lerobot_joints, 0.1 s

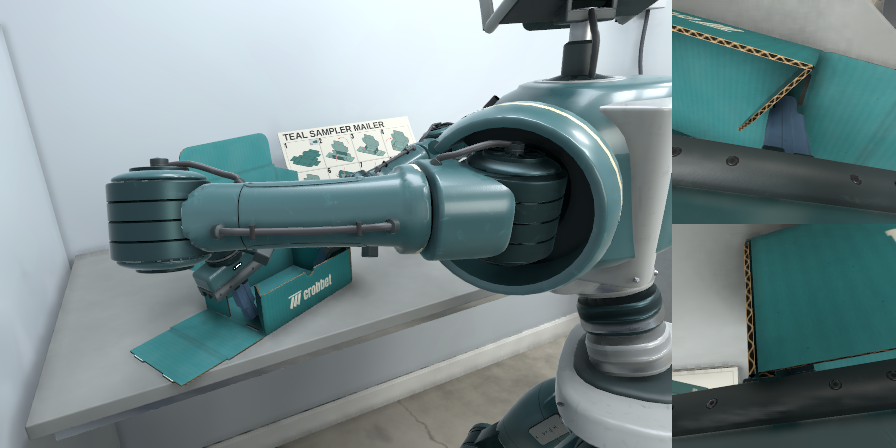R joints 79 26 -95 111 43 -86 95, 487 -59 28, 56 -5 -83, 10 100 1, 9. L joints 95 42 -109 92 106 -65 38, 488 162 26, -3 -26 -96, 11 96 -26, 0. Torso joints 364. Base. Camera -53 646 421, 54 -77 -33, -83 -56 -7
{"right_j1.pos": 79.4, "right_j2.pos": 25.6, "right_j3.pos": -95.3, "right_j4.pos": 110.6, "right_j5.pos": 43.3, "right_j6.pos": -85.9, "right_j7.pos": 94.8, "right_grip.pos": 9, "left_j1.pos": 95.1, "left_j2.pos": 42.0, "left_j3.pos": -108.8, "left_j4.pos": 92.2, "left_j5.pos": 106.1, "left_j6.pos": -64.7, "left_j7.pos": 38.4, "left_grip.pos": 0, "t1.pos": 363.8, "forward.pos": 0.0, "left.pos": 0.0, "turn_left.pos": 0.0}

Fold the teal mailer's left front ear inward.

{"right_j1.pos": 77.7, "right_j2.pos": 25.3, "right_j3.pos": -97.6, "right_j4.pos": 109.9, "right_j5.pos": 39.0, "right_j6.pos": -84.5, "right_j7.pos": 96.4, "right_grip.pos": 7, "left_j1.pos": 95.4, "left_j2.pos": 41.4, "left_j3.pos": -108.9, "left_j4.pos": 97.1, "left_j5.pos": 104.1, "left_j6.pos": -63.2, "left_j7.pos": 44.2, "left_grip.pos": 0, "t1.pos": 362.5, "forward.pos": 0.0, "left.pos": 0.0, "turn_left.pos": 0.0}
